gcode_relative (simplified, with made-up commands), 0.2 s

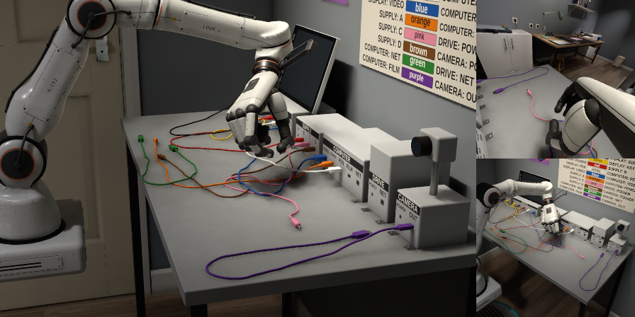R 601 -183 884, 22 -36 -91, -84 -54 1, 7, tips 25 46 155, 25 87 157, 9 62 105, -14 57 94, -30 55 84. Base. Camera 195 -1501 1327, 23 92 -31, 97 -24 -1

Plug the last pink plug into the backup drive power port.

G91 G1 X-4.6 Y-46.2 Z-6.4 A0.0 B0.0 C-10.9 S6.9
